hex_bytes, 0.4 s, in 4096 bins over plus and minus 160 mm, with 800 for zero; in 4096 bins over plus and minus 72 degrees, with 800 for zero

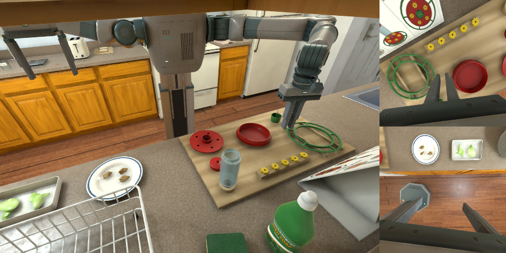R -487 203 614, 0 100 0, -98 0 -22, 128. L 372 420 566, 0 100 0, -100 0 -4, 16. Base. Camera 519, -2 59 81, 100 3 0

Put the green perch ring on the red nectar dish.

8008008008008008000007AD7029297FA7FF815E00800800800
